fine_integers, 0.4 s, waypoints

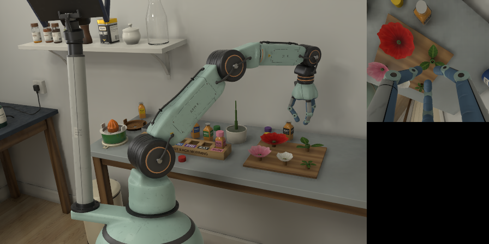R 445 -437 145, 1 1 -100, -16 -99 -1, 27, tips 0 -22 147, 19 11 146, -19 11 146. Base. Camera -973 -440 702, 88 31 -37, 30 -95 -7
44538,-43710,14450,-31237,2487,-180,2734,0,-2155,14663,1877,1095,14628,-1875,1098,14627,0,0,0

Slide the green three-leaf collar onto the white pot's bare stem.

44819,-46290,11275,-31203,2600,57,2779,0,-2180,14672,1902,1120,14639,-1901,1122,14639,-8,-16,1
